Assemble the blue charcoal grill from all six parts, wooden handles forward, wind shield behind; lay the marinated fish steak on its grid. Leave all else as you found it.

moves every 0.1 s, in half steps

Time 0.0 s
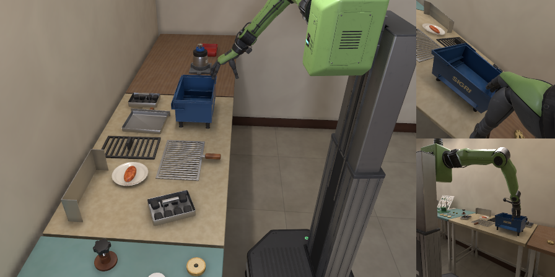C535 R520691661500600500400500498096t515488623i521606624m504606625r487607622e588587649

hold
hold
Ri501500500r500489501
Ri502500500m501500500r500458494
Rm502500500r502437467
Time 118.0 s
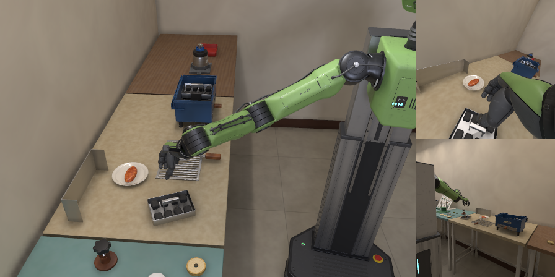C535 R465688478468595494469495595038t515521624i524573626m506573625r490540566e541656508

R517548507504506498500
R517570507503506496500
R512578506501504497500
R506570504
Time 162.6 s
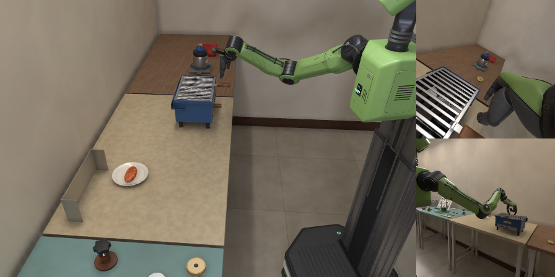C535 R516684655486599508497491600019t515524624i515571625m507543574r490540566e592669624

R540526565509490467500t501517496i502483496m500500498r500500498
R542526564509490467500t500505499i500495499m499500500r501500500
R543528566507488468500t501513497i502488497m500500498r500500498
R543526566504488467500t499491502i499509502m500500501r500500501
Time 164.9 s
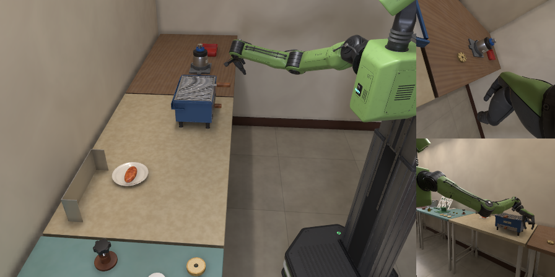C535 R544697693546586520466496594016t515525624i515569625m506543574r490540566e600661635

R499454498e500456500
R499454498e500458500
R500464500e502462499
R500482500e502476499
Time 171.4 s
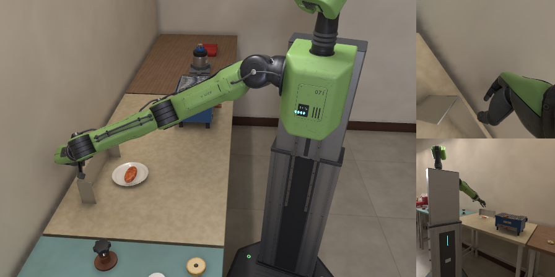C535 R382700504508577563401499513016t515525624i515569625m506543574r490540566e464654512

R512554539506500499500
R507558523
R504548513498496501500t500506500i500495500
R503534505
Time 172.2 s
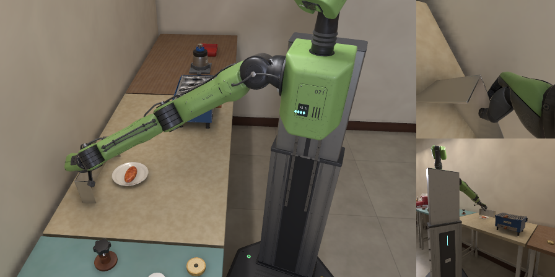C535 R384714511507576564401500511002t515534624i516559624m507543573r490541565e467659514

Rt502516495i503486495m500500497r500500497
Rt502517493i503484493m500500497r500500497
Rm500500497r500500497
Rt502517493i503483492m500500497r500500497
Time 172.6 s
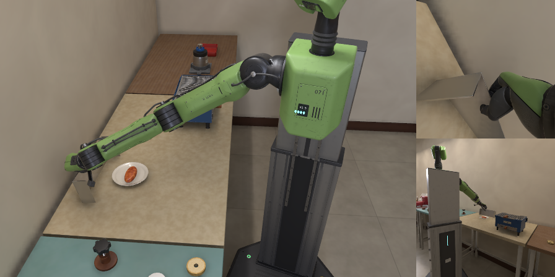C535 R384714511507576564401500511000t516541622i517553623m507544569r490541561e467659514

Rm500500497r500501497
Rt502518492i504482492m500500497r500501497
Rm500500497r500501497
hold
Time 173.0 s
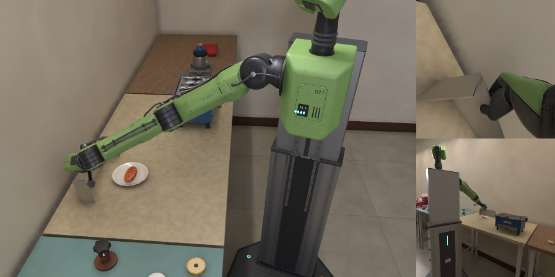C535 R384714511507576564401500511000t516541622i517553623m507544565r490542557e467659514

Rt502519492m500501498r500501499
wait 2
R501488502503502501500
R501472502
R498454496504504500500
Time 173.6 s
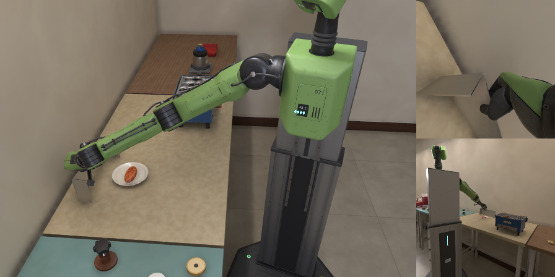C535 R384712511508575565401499512000t516541623i517553624m507545564r490543556e467658515

R501440484505502497500
R507434463505496496500
R513436443503488492500
R518438427503482488500
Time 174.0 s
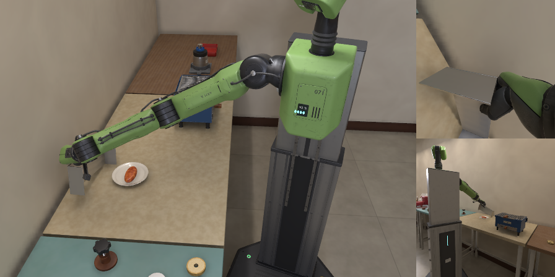C535 R385700504508573568400502509000t517541623i517553624m507545563r490543556e465655513

R521436419502476486500
R523436414501474488500
R526436415498474492500
R529442413497472493500
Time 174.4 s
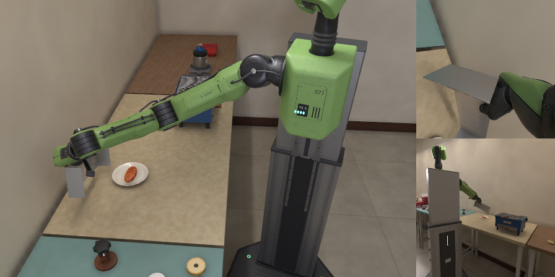C535 R389687486501573569401510491000t517541623i517553624m507545563r490543556e464654508

R530448410495470494500
R533464411496468495500
R535478415497466495500t499518492m500500499
R536490418498464496500
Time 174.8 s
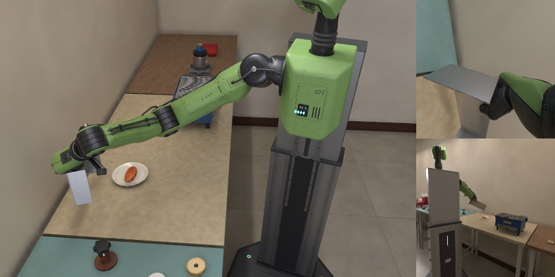C535 R395679468488575565406513468000t517541623i517553624m507545563r490543556e465657502

R537492420498464496500
R540496421499462498500
R540496421497462499500
R543496424498464501500
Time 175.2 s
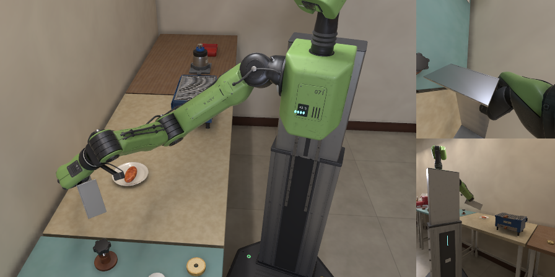C535 R403679451472576558419514443000t517541623i517553624m507545562r490543556e469662496

R543494424496464502500
R546494425496464502500
R546494425497464504500
R549492426495464504500
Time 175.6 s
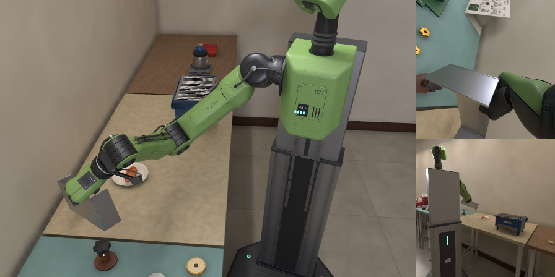C535 R411678434457577547436511424000t517541623i517553624m507545562r490543556e474667491

R548492428496464506500
R540492441496470506500
R532492456497478504500
R519494475
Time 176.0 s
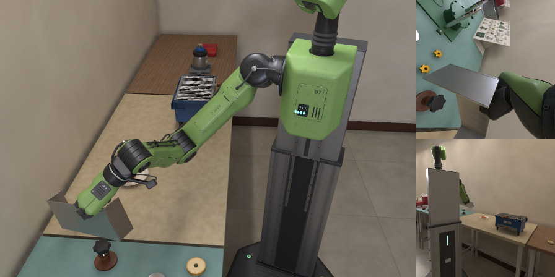C535 R419676421445576534454507411000t517541623i517553624m507545562r490543556e479671486

R507496492498496501500t498518492i504481491
hold
hold
hold
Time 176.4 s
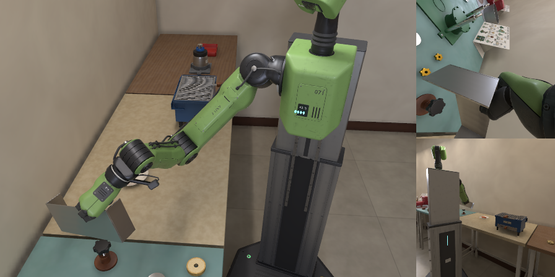C535 R420676420444576533456506411000t517541623i517553624m507545562r490543556e479671485

hold
R499494512502502504500
R496492524503502505500
R492488539504504509500
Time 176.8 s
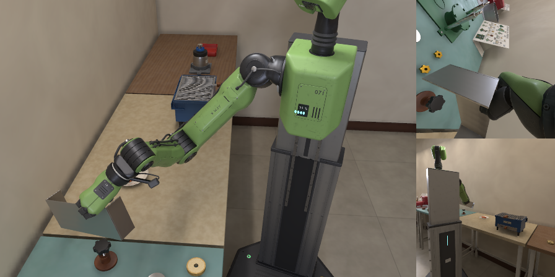C535 R420676423443575534455506411000t517541623i517553624m507545562r490543556e478671487

R491484551505506511500
R491480560506506513500
R491478564508506516500
R490476567510506517500
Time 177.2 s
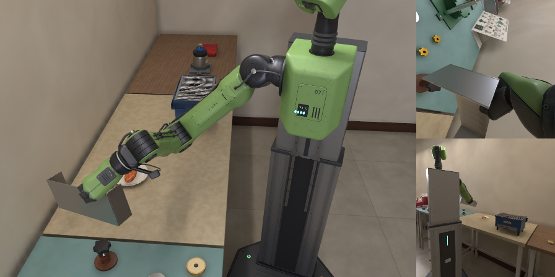C535 R417672435437567539450505413000t517541623i517553624m507545562r490543556e475669499

R491476569512506516500
R492474568512506516500
R493474565515506517500
R495476560516504515500
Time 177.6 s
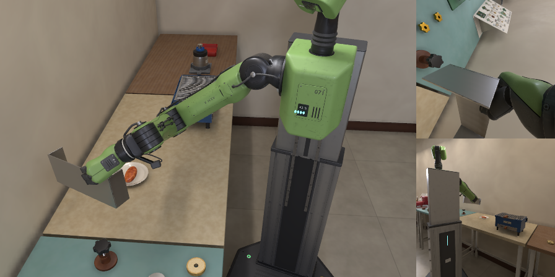C535 R415666449432556548447507416000t517541623i517553624m507545562r490543556e470663512

R497480550513504514500t497519491
R499488529509502509500
hold
hold
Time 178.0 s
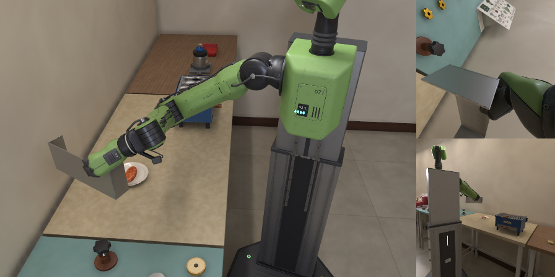C535 R415665454430550551446508416000t516541623i517553624m507545562r490543556e467658519

hold
R501496502 B500500499
R502496504 B500500492
B500500482
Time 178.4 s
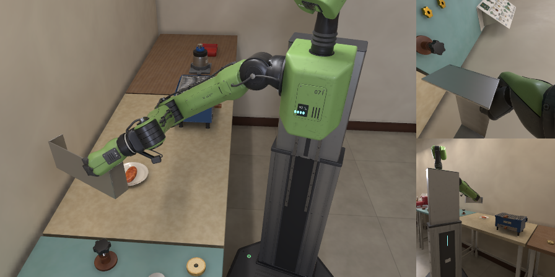C535 R414664456431550552444508417000t516541623i517553624m507545562r490543556e467658520

B500500471
R500498504 B500500463
R500498504501502502500 B500500454
B500500446
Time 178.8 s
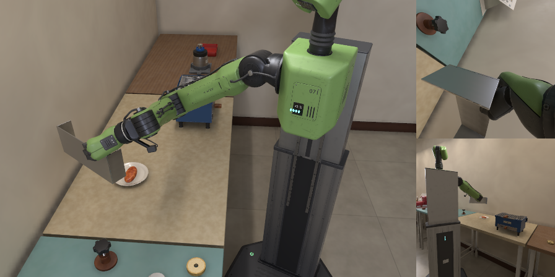C535 R409665477437550560435508425000t516541623i517553624m507545562r490543556e470658532

B500500439
B500500433
R502496504 B500500428
B500500423
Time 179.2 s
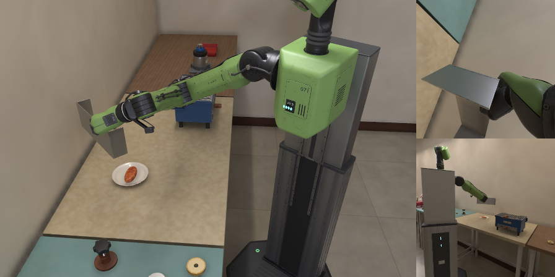C535 R407664513451550571421508439000t516541623i517553624m507545562r490543556e477658554

B500500419
R503498501 B500500417
B500500416
B500500416
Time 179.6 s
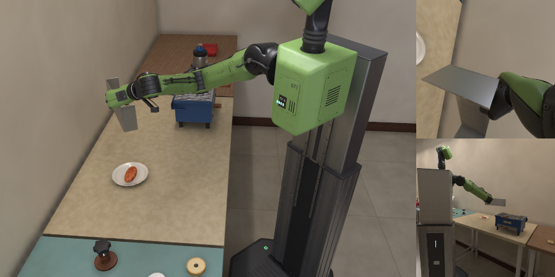C535 R414665555469550581409508460000t516541623i517553624m507545562r490543556e492658578

B500500417
B501500419
B501500423
B500500427
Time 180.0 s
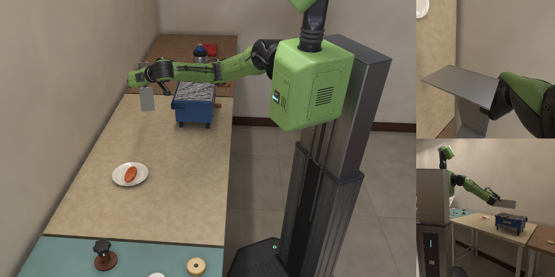C535 R431665593489550586402508483000t516541623i517553624m507545562r490543556e511658598

B500500433
B500500439
B500500446
B500500455
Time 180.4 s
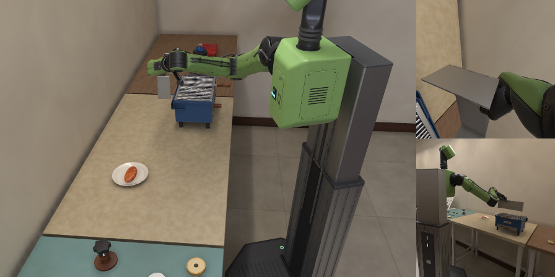C535 R448665619504550587400508500000t516541623i517553624m507545562r490543556e530658610

R501496497 B500500464
B500500473
B500500482
R499496498t497518492i504481490 B500500491
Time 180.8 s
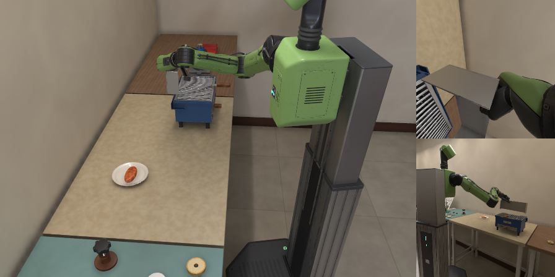C535 R457665628510550586401508507000t516541623i517553624m507545562r490543556e539658614

R499496498502500499500
hold
hold
hold
R502498508504500500500
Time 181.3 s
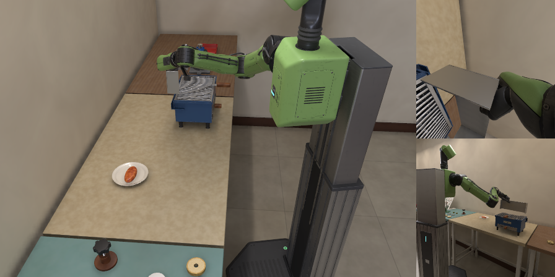C535 R457664628510550586401508507000t516540623i517553623m507545562r490543556e539658614

R501496517506500499500
R502496519506500499500
R502496513506500499500
hold
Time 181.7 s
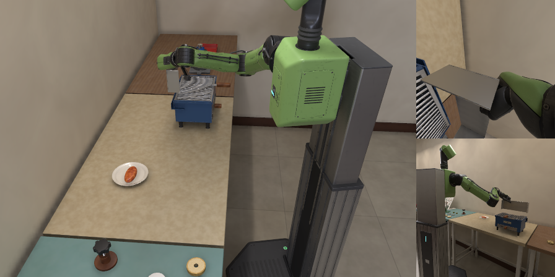C535 R457664631510547588401508507000t516540623i517553623m507545562r490543556e540656616

hold
hold
R502502499
R502516499e500516500
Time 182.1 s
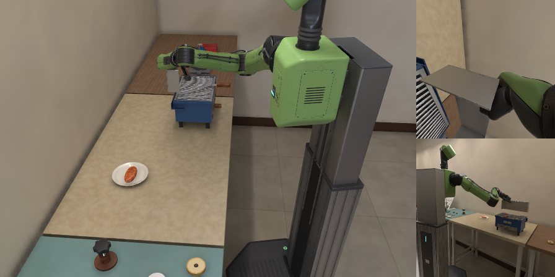C535 R457664631510547588401509507000t516540623i517553623m507545562r490543556e540656616

R502530499e500534500
R502536499e498542501
R500530500e500530500
R502516499
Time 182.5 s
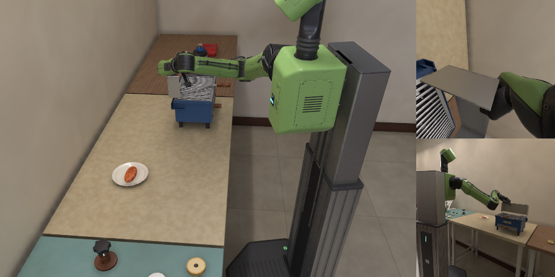C535 R457672631510547588401509507000t516540623i517553623m507545562r490543556e540663616

hold
hold
hold
hold
